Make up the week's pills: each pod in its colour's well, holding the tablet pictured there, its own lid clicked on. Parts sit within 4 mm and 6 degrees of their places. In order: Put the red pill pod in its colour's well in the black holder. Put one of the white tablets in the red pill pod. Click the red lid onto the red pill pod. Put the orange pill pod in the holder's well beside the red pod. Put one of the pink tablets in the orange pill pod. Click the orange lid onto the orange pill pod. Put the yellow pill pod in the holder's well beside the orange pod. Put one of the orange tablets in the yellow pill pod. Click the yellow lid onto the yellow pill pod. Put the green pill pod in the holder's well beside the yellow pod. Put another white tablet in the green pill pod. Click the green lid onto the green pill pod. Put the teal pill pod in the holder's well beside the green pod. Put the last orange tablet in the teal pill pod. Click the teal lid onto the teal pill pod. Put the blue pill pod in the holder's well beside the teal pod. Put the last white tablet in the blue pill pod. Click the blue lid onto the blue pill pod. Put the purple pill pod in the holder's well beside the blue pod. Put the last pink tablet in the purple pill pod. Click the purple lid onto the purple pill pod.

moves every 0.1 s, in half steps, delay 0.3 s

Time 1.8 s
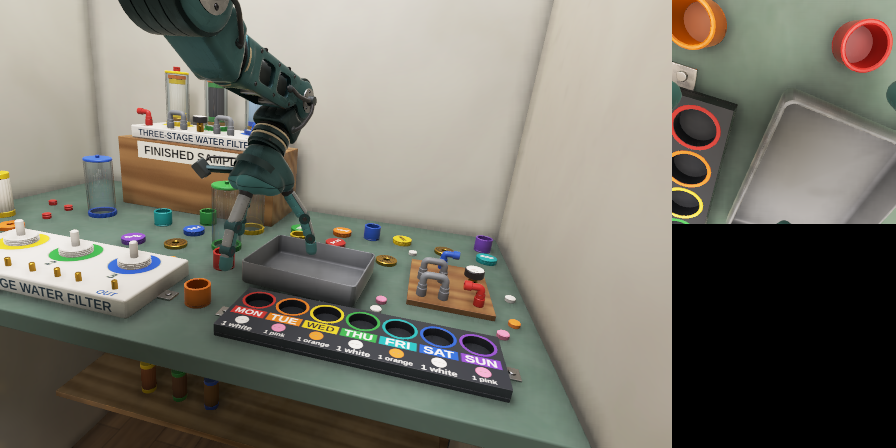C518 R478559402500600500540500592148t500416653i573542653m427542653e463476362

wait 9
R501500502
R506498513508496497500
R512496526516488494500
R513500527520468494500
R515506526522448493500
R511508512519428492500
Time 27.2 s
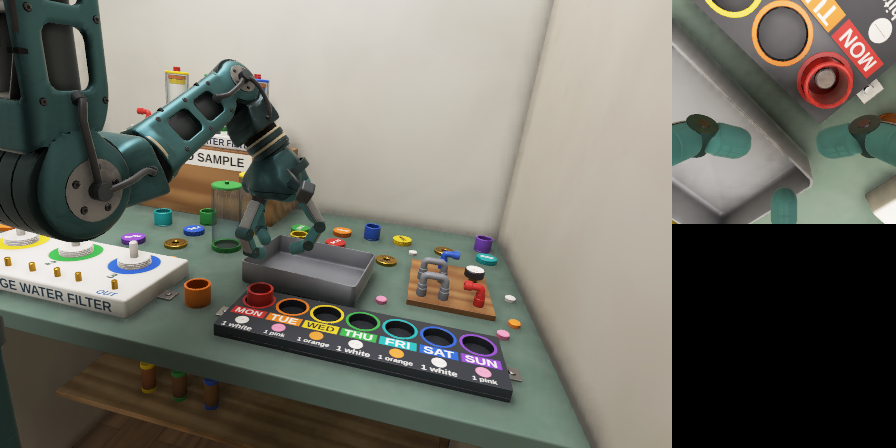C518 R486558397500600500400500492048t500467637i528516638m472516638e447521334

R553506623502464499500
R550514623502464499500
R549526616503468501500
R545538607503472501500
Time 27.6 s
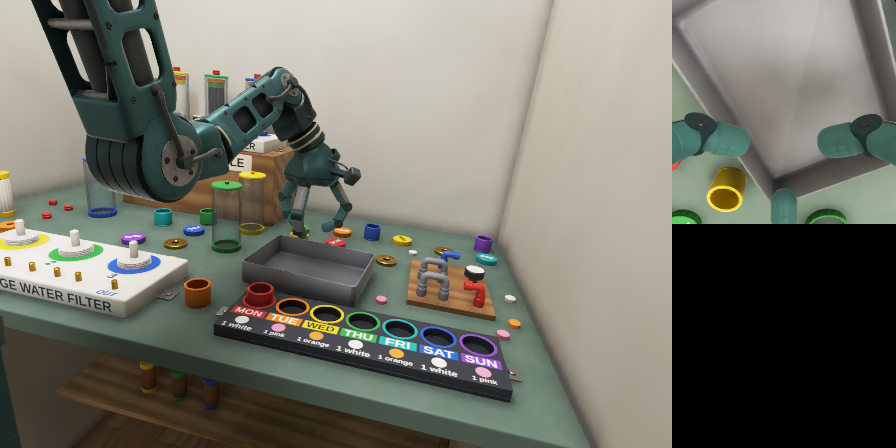C518 R498558424500600499406499466050t500467638i528516638m471516638e456518356

R535546582503478498500
R523546557503484498500
R512542528
R504532509
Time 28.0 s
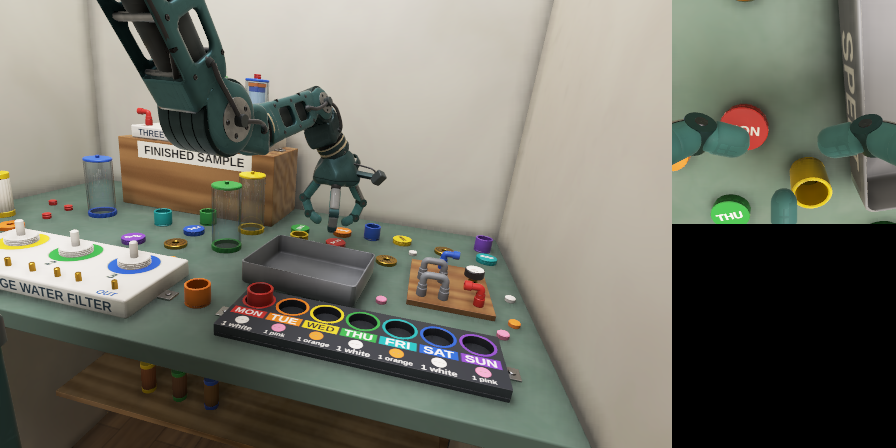C518 R508564448499600499416499445050t500467638i528516638m471516638e466508376

R500520500
hold
hold
R498500501500498500500
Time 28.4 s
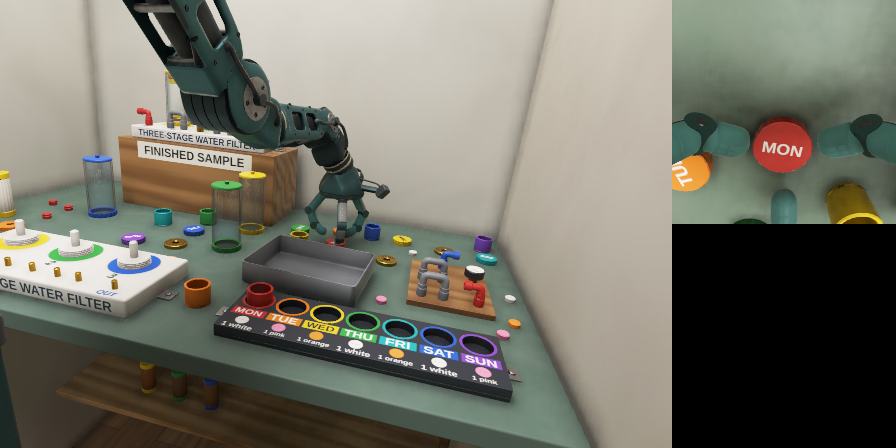C518 R510572453500600499419500441050t500467638i528516638m471516638e470502384

hold
hold
R500506500
R502514499
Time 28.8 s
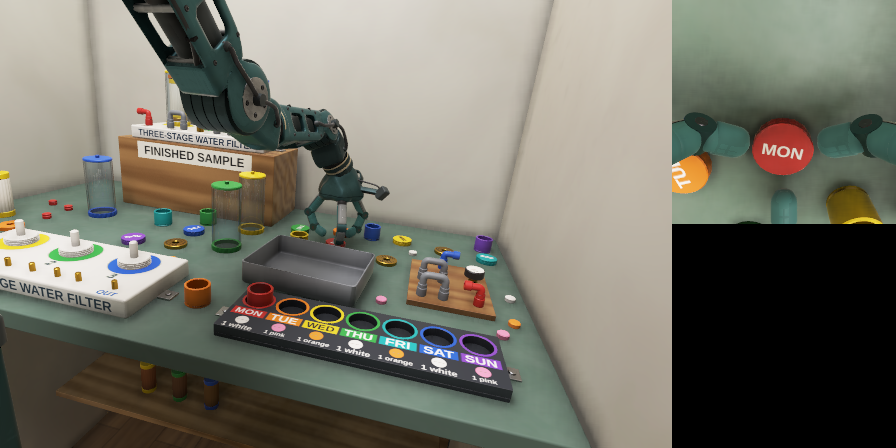C518 R510573454500600500420500441050t500467638i528516638m471516638e469502384

R502520499
R499520498t500503499i498499499m502499499
R500514500t500506499i496498499m504498499
R500510500t500505499
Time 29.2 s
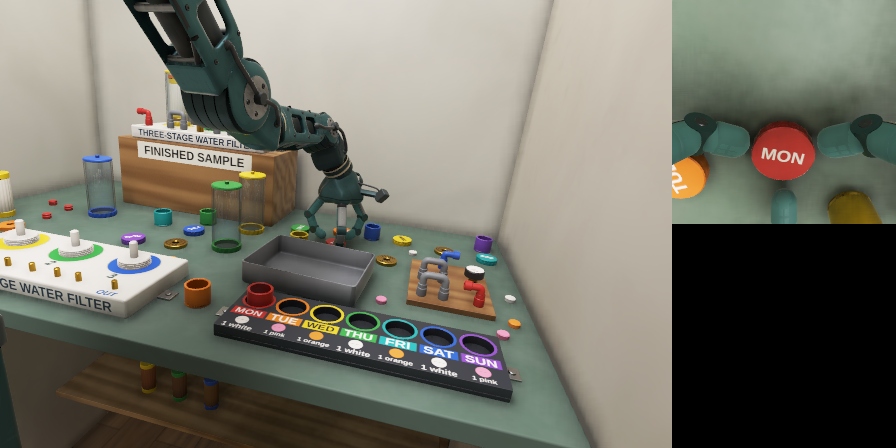C518 R510575453500600500420500440050t500467638i528516638m471516638e470501384

Ri496498499m503498499
Rm501500500
Rt500510496i490494494m510494494
R500496500t500517491i481489487m519489487
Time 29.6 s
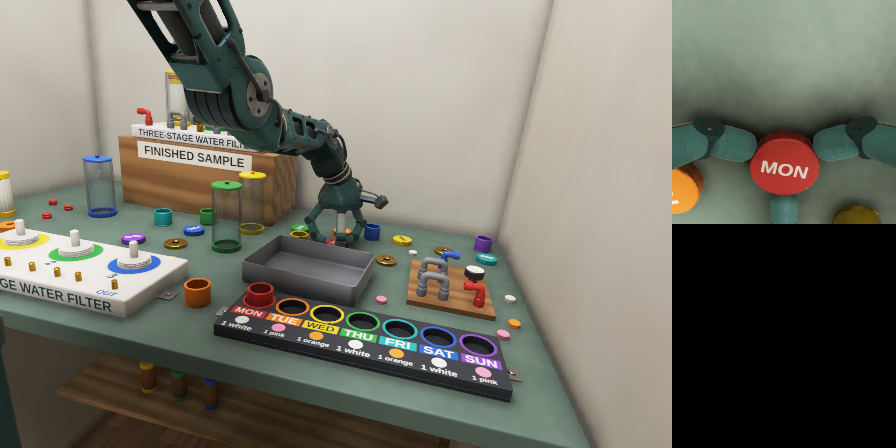C518 R510577454500600500420500440042t500471637i526515637m474515637e470500385

R500484500t500522487i475486481m525485480
R498472497500502500500m524486482
R494456484500504500500
R489444469500508500500t500520487
R477444441500514500500
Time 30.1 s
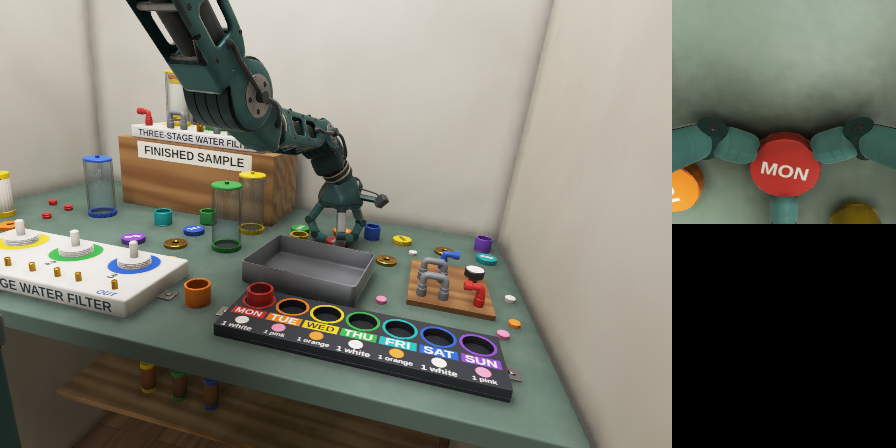C518 R510576453500600500420500441038t500474636i524514635m476514635e470501385

R465452415500520500500
R457468396498526501500
R455482386498530501500
R455494381498530501500
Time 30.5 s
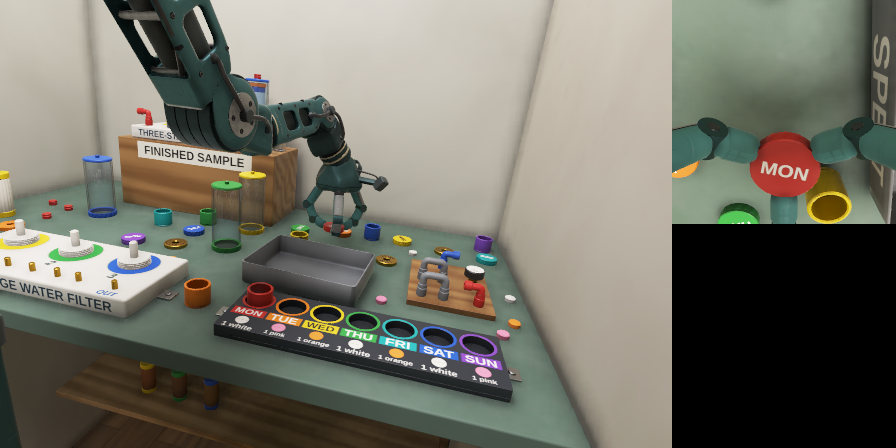C518 R507565446500600500416500446038t500474636i524514635m476514635e466508376

R455500381498532501500
R453504382498532501500
R453506382498534501500
R456510387498534501500
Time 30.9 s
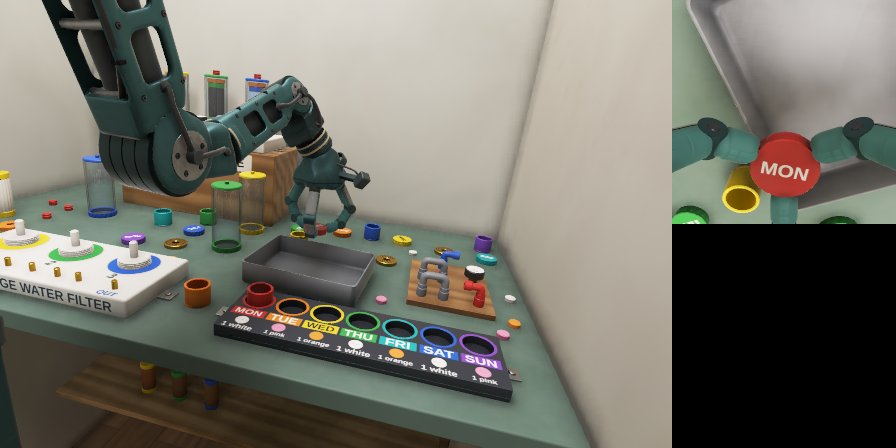C518 R498560423500600501407500464038t500474636i524514635m476514635e457517356

R459512395497532499500
R467514411497528499500
R475516430498524501500
R483520456498516501500
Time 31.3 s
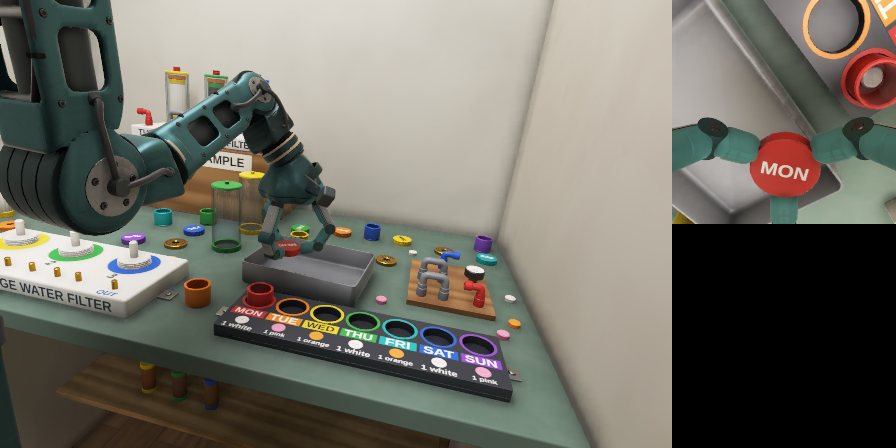C518 R489561398500600501401500488038t500474636i524514635m476514635e448521336

R491520479498508501500
R497514492
R499506498498500501500
hold
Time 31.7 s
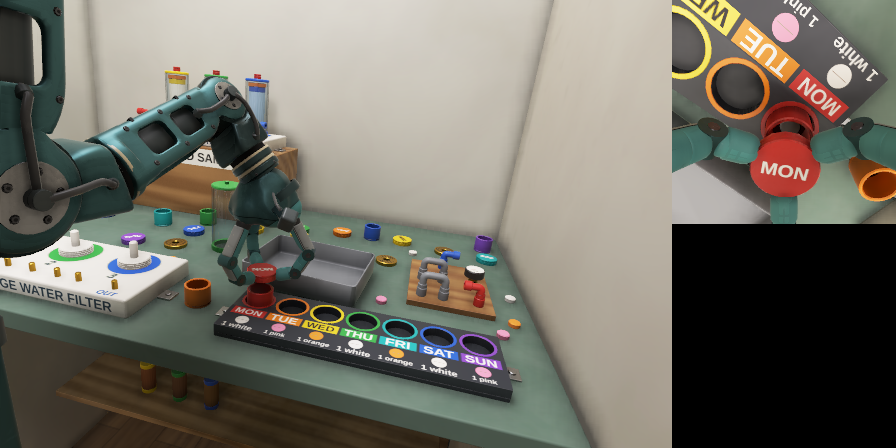C518 R483564382500600501400500505038t500474636i524514635m476514635e443520322

hold
R502504503t500521486i476486483m524486484
R505508504
R504512502
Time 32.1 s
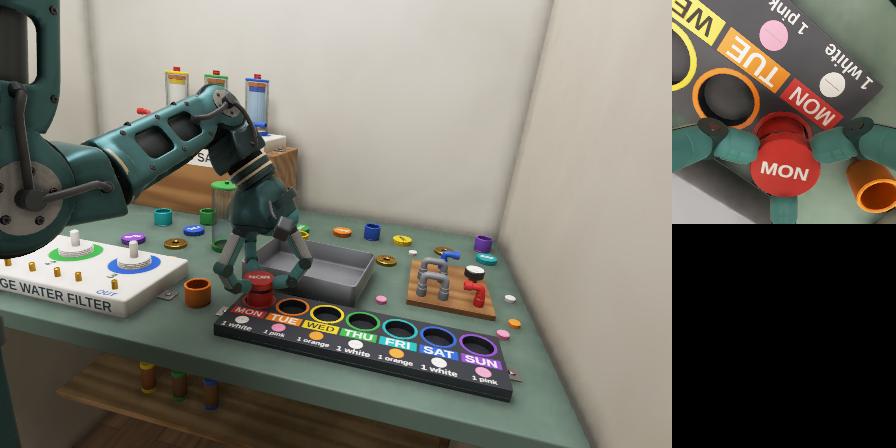C518 R482566381499600500400500507038t500474636i524514635m476514635e443520321

R500514500
R500516500
R500516500
R499518498
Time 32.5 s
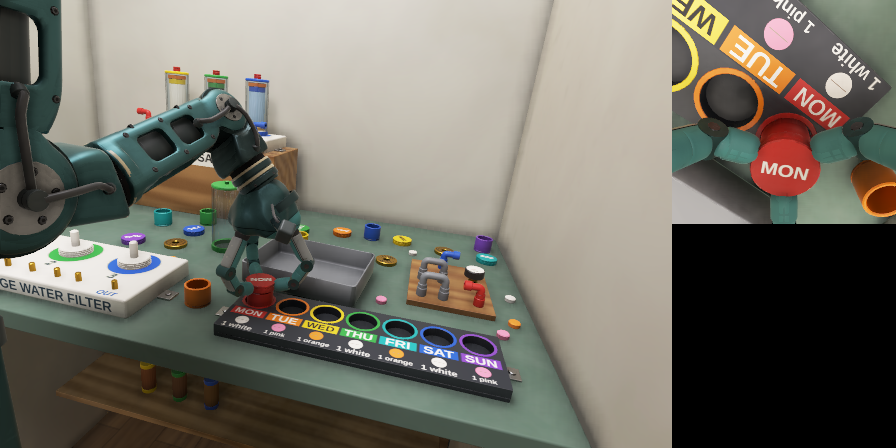C518 R483568382499600499400499506038t500474636i524514636m476514636e443520322

R499524498
R499528498
R499528498t500518491m523487484
R499528498
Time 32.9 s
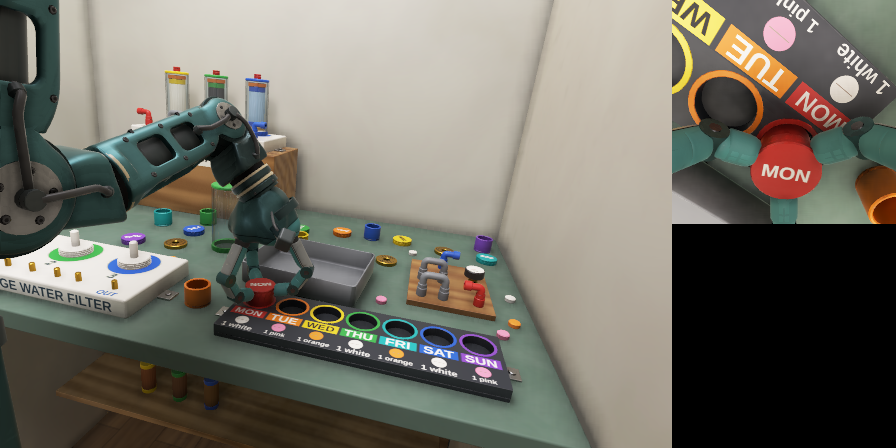C518 R483570382500600500400500506036t500475635i524514635m477513635e443520322

R497524499
R497510499
R497496499
R497488499
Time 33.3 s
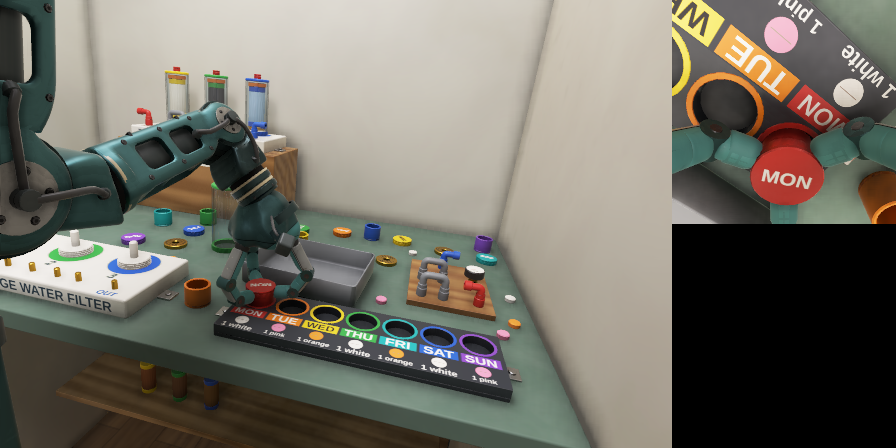C518 R483571382500600501400500506036t500476633i524514633m476514633e443520321

R497484499
R499484498t500518489i476486483m524486483
R499488498
hold
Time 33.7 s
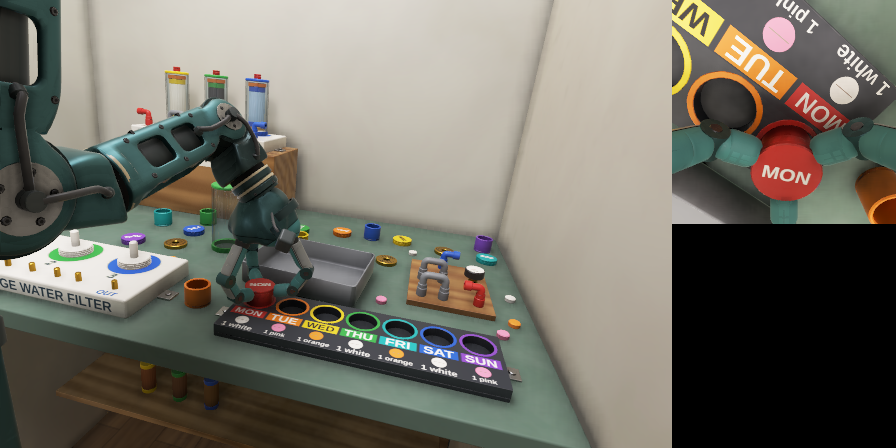C518 R483570382499600499400499506036t500476635i524514634m476514634e443520321

hold
hold
R503502501
R504504499
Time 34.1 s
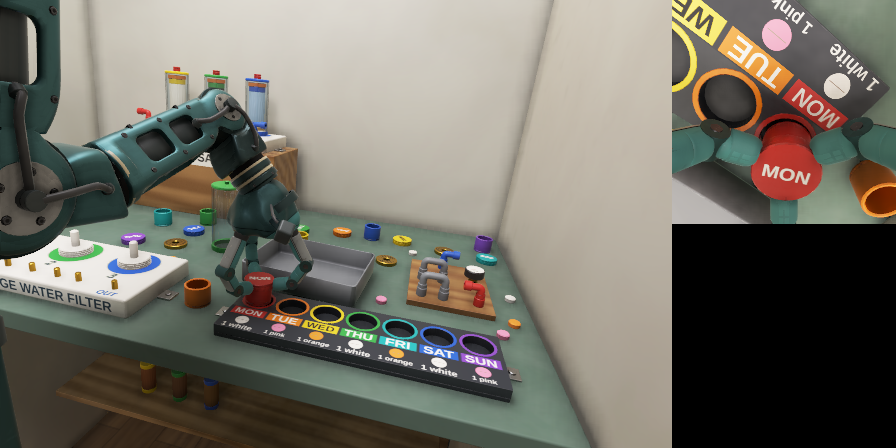C518 R483567381500600500400500506036t500476635i524514634m476514634e443520322

R502508499
R500512500t500514491i481489488m519489488
R500512500t500505497i493496497m507496497
R500508500t500499500i499500500m501500500
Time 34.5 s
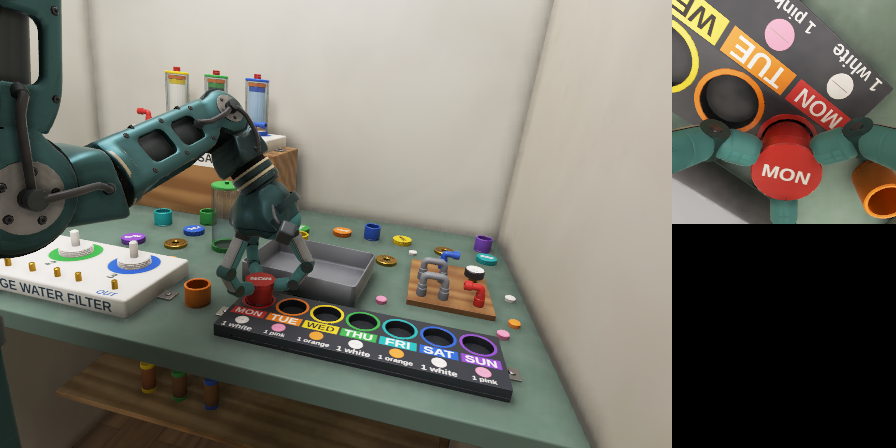C518 R483568382499600499400499506036t500476635i524514634m476514634e443520322

R500504500t500499500i501500500m499500500
Rt500499500
Rt500498500i501501500m499501500
R500500500t500496500i502501502m498501503
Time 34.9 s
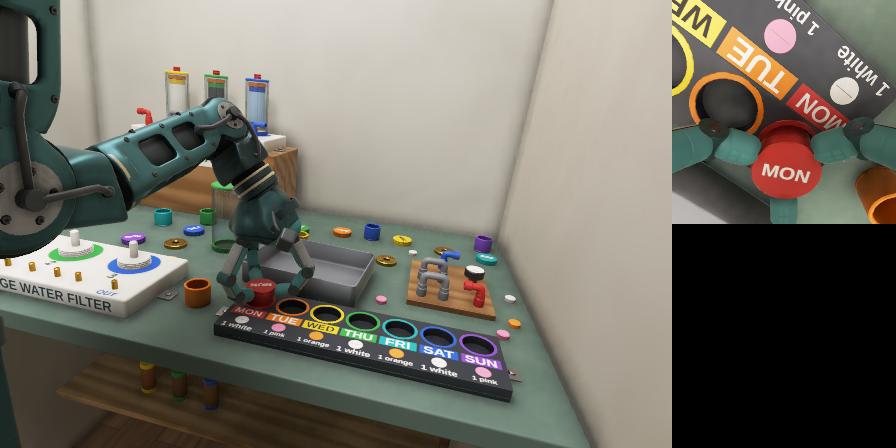C518 R483570382499600499400499506039t500474635i524514635m475514635e443520322

R500488500i503502502m497501503
R496474501t500500499i501500500m499500500
R477464501500494500500t500500501i499500499m502499498
R455460504500488500500t500499501m502499498
R427470506500478500500m501500500
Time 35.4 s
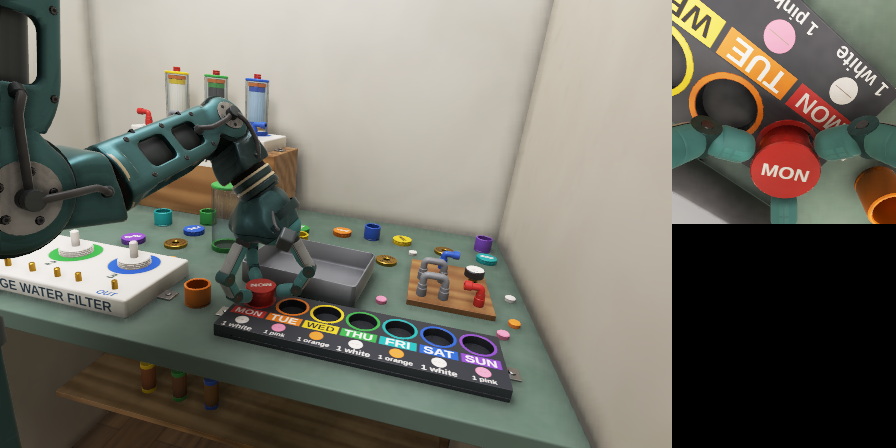C518 R483569381499600499400499506046t500470636i527516637m472516638e443520322

R408488506500472500500
R414508504500472500500i501500500
R436522504501478502500
R462526501499486503500
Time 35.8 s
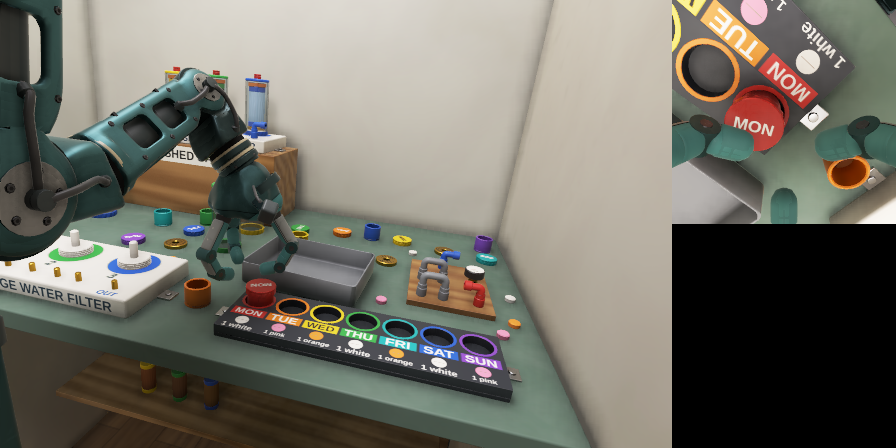C518 R474562382500600500400500497045t500469636i527515636m473515636e445519319

R484524501
R496514501
hold
hold
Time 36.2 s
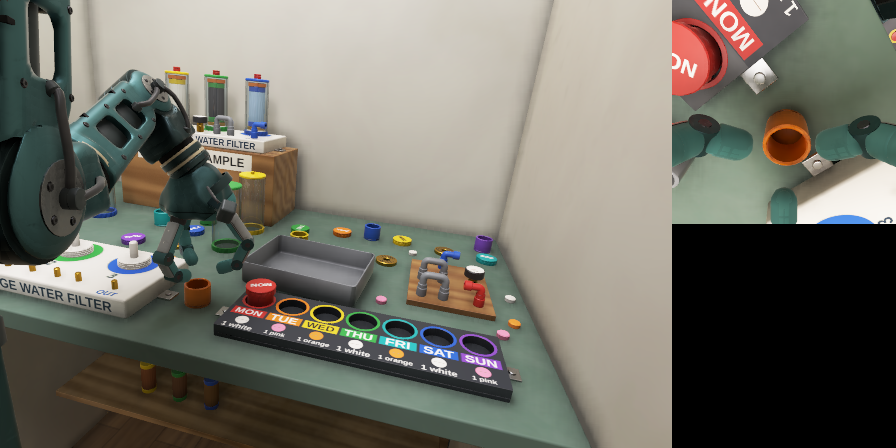C518 R460565383500600500402500481046t500469636i527516636m473515636e450519315

R500500500
R500502500
R501510502
R501518502
R500522500
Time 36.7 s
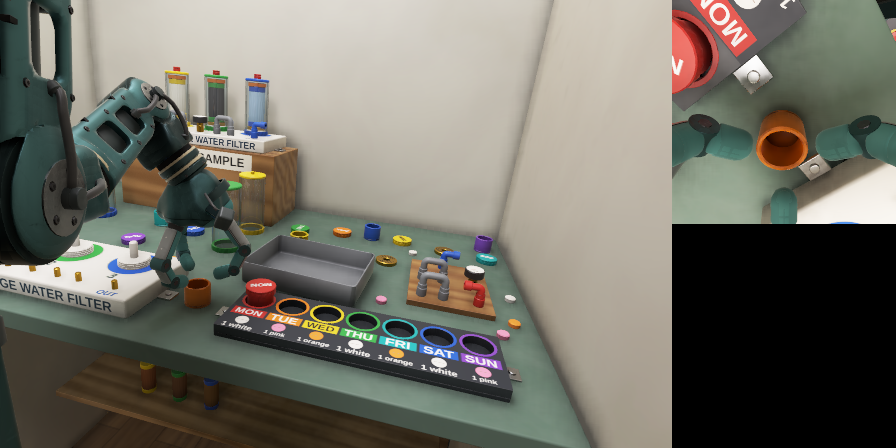C518 R459567383500600500402500481046t500469636i527516636m473515636e450519315

R500524500t500504500i498499500m502499500
R500518500t500506500i496498500m504498500
R500510500m504498500
R500504500t500504500i496498500m504498500
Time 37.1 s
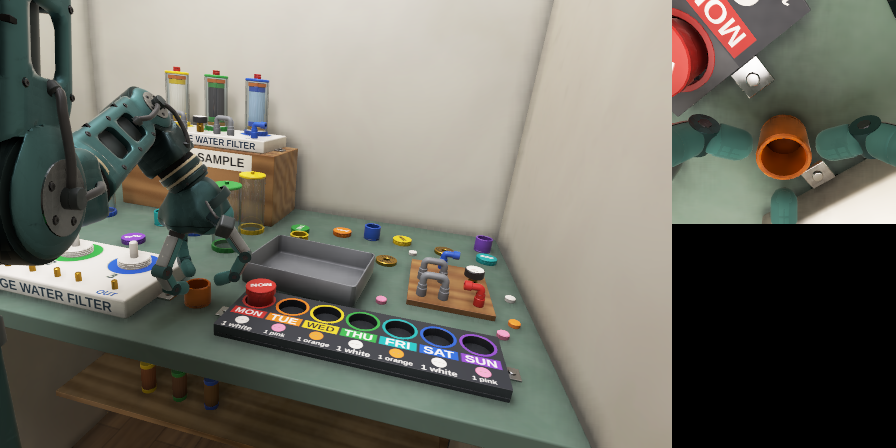C518 R459570383500600499402500481046t500469636i527516636m473515636e450518315

Rt500503500i496498500m504497500
R500498500t500498500i496498500m500500499
R500494500t500500499i497498499m504498498
R500482500t500506496i490494494m511494493
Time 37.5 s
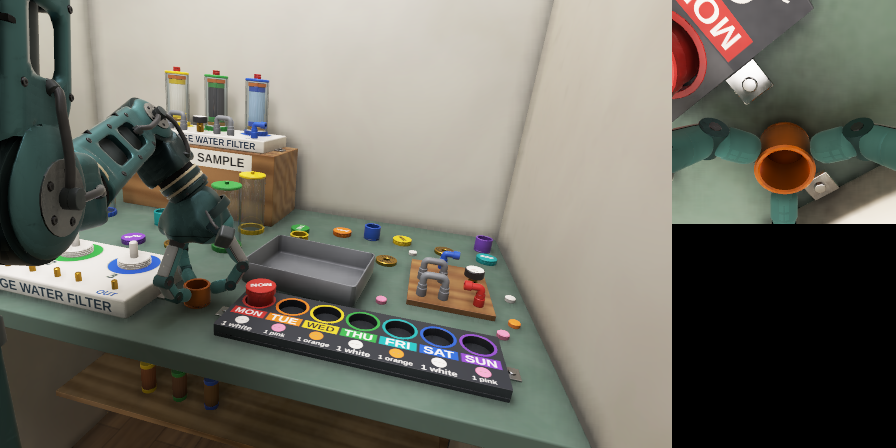C518 R459573383500600500402500481036t500475636i524514636m477513637e450518314

R504468499500502500500t500510494i488493491m514492491
R521450498500508500500t500508495i488493492m513493492
R542438494500518500500t500507496
R575442491500532500500
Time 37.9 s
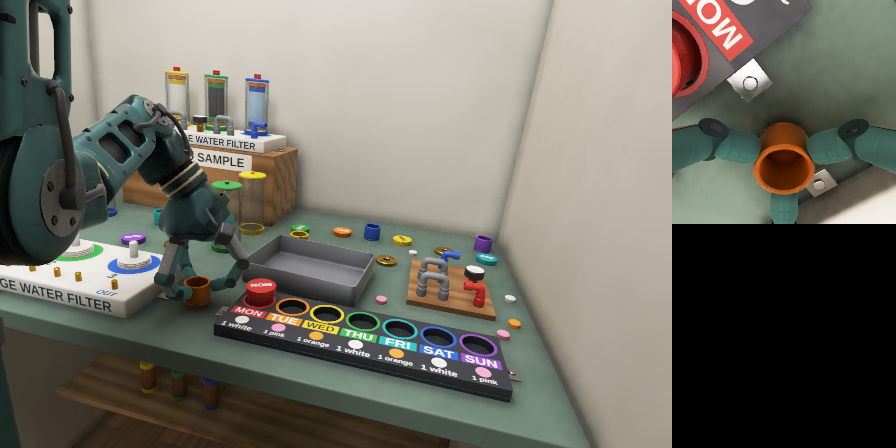C518 R459571383500600500402500481034t500475636i522512636m478513636e450518314

R604458486500542500500t500509496i487492492m514492492
R617484484499542498500t500510494i485491490m516491490
R613508485499536498500t500511493i483490488m518490488
R588528487499526498500i483490489
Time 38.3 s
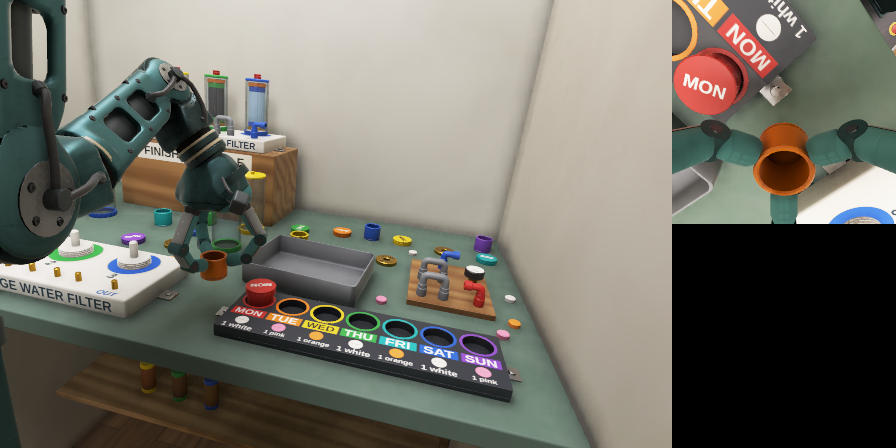C518 R468559382499600500400499494032t500476635i521512635m479512635e446519317

R561538491499516498500
R531538496
R511530498
R500518500t500510495i485492491m516491490
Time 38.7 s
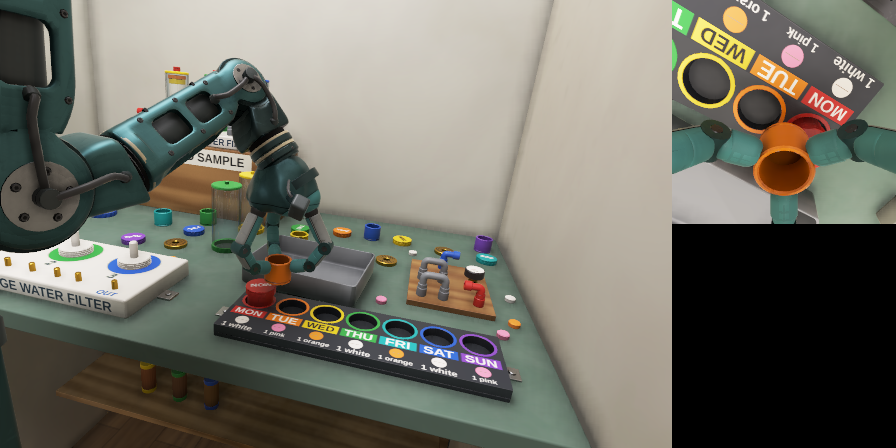C518 R491559379499600500402499521032t500476635i521512635m479512635e444520327

Rt500507496i489494493m513493492
hold
hold
R501504502
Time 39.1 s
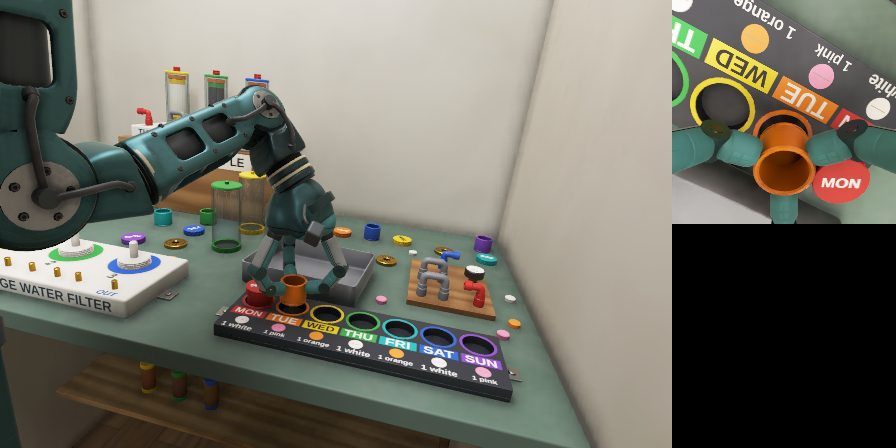C518 R495566378499600500403499523032t500476635i521512635m479512635e443520328

R501512502
R501518502
R500522500
R500520500
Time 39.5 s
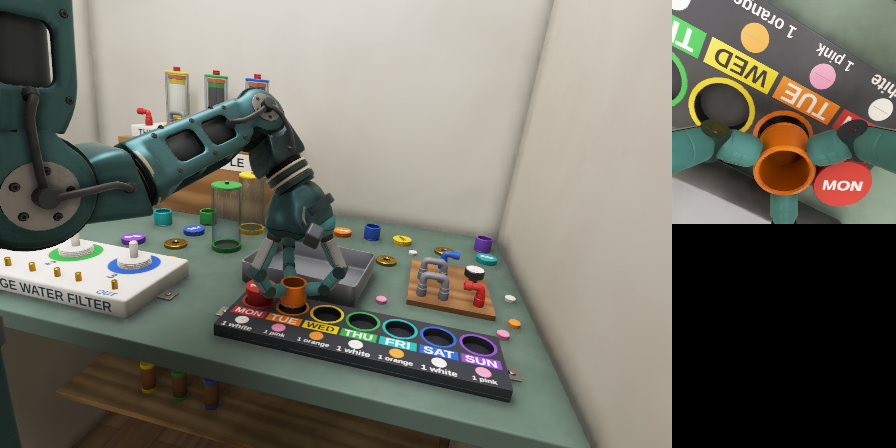C518 R495567379499600500403500523032t500476635i521512635m479512635e443520328

R500514500t500505497i491495495m510495494
Rt500502499i497498498m504498498
R500502500t500499500i501500500m499500500
Rt500499500
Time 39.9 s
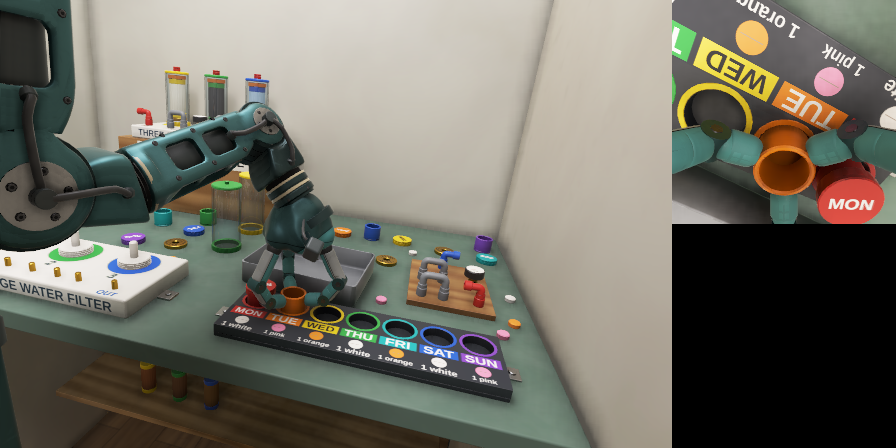C518 R495571379499600500403500523032t500476635i521512635m479512635e443520328

Rt500498500i501501500m499501500
Rt500497500i502501500m498501500
Rt500496500i503502500m497502500
hold
hold
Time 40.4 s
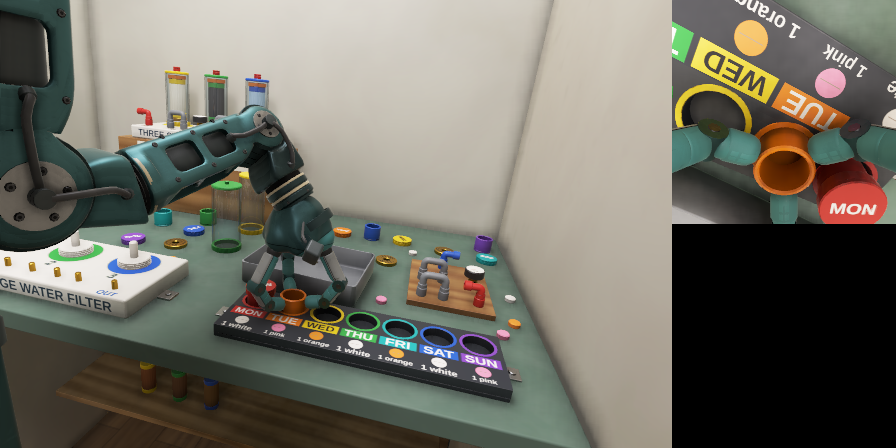C518 R495571379500600500403500523036t500474635i523513636m477513636e443520327

Rt500499500
Rt500500501
Rt500500501
Rt500500501i500500501
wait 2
R502484499t500496503i505503504m495503505
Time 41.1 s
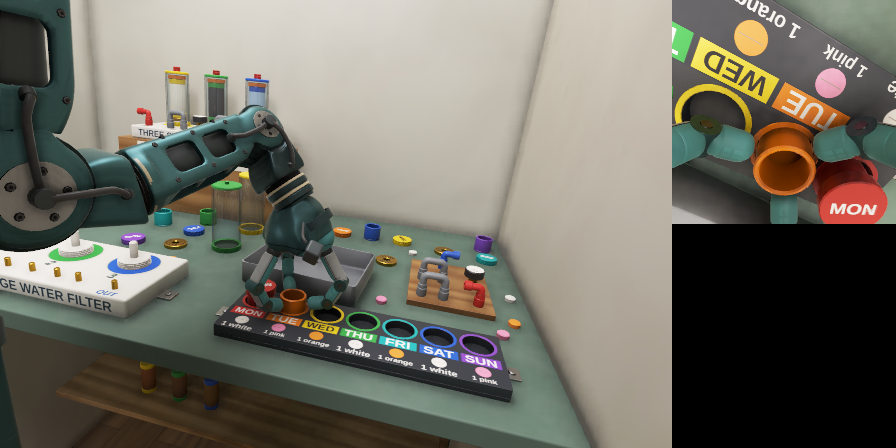C518 R495571379500600500403500523043t500470636i526515636m474515636e443520327

R508468502t500492509i510505512m490506513
R527450508494496499500t500486515i511506513m487508515
R552440513489490498500t500485512i513508511m487508511
R588448523484482498500
R614466530480474499500
